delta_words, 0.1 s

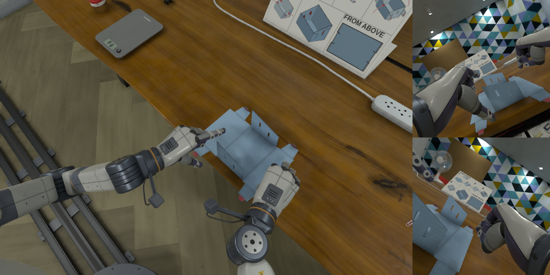R 113 684 275, 27 74 61, 46 -66 60, 0, tips 21 44 80, 18 45 124, 6 43 74, -10 40 66, -22 39 60. L -50 669 337, 64 72 28, -56 68 -47, 72, tips 15 13 123, 15 -104 124, 6 -44 74, -10 -40 66, -21 -39 60. Camera 758, -8 87 48, 100 9 0

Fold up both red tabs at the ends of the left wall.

R right 0t499496519i497522504m500500500r500500500l500499500 L right 0 close 1t500499501i500499500m500500500r500500500l500500500
